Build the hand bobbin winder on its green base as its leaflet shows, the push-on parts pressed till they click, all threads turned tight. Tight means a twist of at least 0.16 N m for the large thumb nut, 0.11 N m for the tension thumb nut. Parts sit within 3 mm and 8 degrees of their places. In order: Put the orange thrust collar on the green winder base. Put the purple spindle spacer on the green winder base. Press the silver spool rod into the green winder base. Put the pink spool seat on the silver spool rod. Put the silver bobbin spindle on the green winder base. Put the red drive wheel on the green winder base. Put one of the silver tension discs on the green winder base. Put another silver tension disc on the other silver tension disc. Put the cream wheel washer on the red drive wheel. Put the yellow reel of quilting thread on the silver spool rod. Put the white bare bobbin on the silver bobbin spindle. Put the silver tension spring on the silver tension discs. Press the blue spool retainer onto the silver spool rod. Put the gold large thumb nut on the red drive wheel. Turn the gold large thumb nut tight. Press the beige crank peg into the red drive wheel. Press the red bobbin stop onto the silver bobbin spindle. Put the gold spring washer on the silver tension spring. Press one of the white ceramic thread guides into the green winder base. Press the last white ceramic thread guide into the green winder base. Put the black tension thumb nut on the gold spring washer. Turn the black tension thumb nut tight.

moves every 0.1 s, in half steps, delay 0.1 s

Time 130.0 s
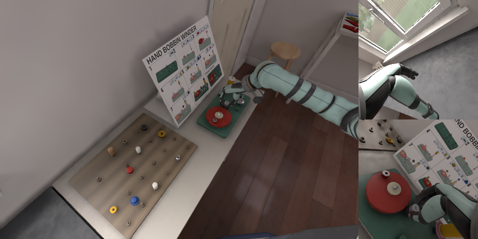C553 R555638374502600501411501545016t514526604i520554605m505555605e635600323 L472573170500600500600500507081t513510603i518411604m503410605e531590186

R455476447t500497500i500503500m500503500e484510505
R437484428t500496500i500503500
R428490419499500503500t499496500
R428496419
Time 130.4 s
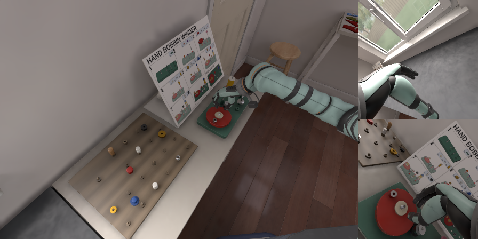C553 R545633363502600501411501545023t513523604i520558605m505559605e632602324 L472573170500600500600500507081t513510603i518411604m503410605e531590186

R428500419e448534507
R429502418t500499500e440538505
R430502420t500499500e435538503
R432502424
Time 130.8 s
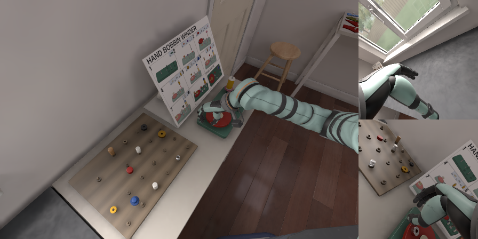C553 R529634345501600501411501545026t513521604i520559605m505559605e621609325 L472573170500600500600500507081t513510603i518411604m503410605e531590186

R433502425
R434504427499500503500
R438506429
R443506434
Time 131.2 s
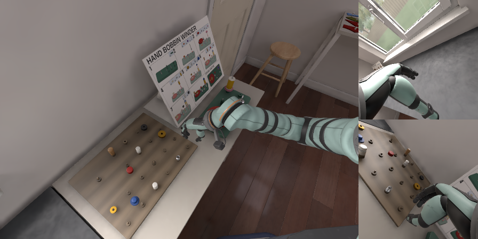C553 R514636328501600501411500545026t513520604i520559605m505559605e605617324 L472573170500600500600500507081t513510603i518411604m503410605e531590186

R455506447498498501500
R472506463
R486504480
hold
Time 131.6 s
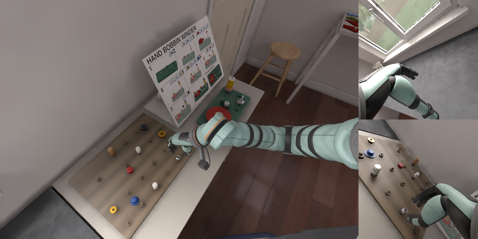C553 R504638316500600500411500545026t513520604i520559605m505559605e593622320 L472574170500600500600500507081t513510603i518411604m503410605e531590186

hold
hold
R503514498t500502500i500498500m500498500
R502530499t500503500i500499500m500499500
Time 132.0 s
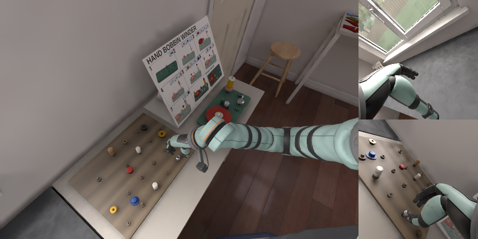C553 R504638315500600500411500545026t513520604i520559605m505559605e592622319 L472573170500600500600500507081t513510603i518411604m503410605e531590186

R503530501t500507499i500497500m500497499
R502524499t500501500i500499500m500499500
R503514498t500504499i500497499m500497499
Rt500498501i500499500m500500501
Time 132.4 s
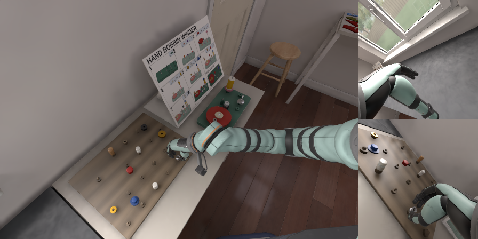C553 R504645316500600500411500545019t513524604i520556605m505556605e595622318 L472573170500600500600500507081t513510603i518411604m503410605e531590186

R502496499t500502500i500499500m500499500
Rt500498501i500501501m500501501
Rt500501500i500499500m500498500
Rt500504500i500496500m500495500
Ri500495500
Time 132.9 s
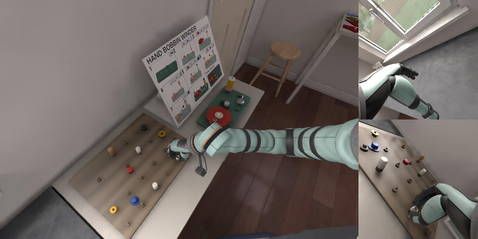C553 R504646316500600500411500545019t513524604i520555605m505556605e595622318 L472573170500600500600500507081t513510603i518411604m503410605e531590186

Rt500504500i500495500m500495500
Rt500504500i500495500m500495500
Rt500504500i500496500m500496500
Rt500502499i500499499m500499499
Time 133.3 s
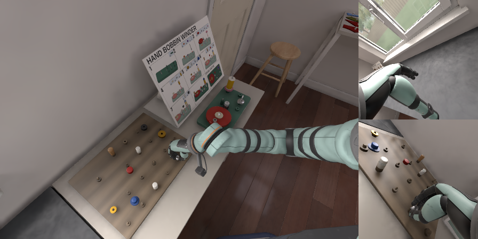C553 R504646316500600500411500545008t513529604i520550605m505549605e595622318 L472573170500600500600500507081t513510603i518411604m503410605e531590186

Rt500504498i499499499m500499499
hold
Rt500505499i499497500m500497499
hold
